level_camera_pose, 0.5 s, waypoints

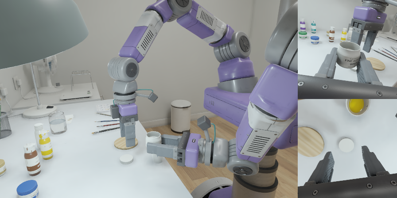R -78 302 564, 0 100 0, 36 0 -93, 60. L 7 278 481, -95 0 33, 33 1 95, 41. Camera 1130, -1 29 96, 100 3 0
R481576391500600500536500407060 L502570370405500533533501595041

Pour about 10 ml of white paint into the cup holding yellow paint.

R490558388495599484439484422060 L502570370405500533533501595032
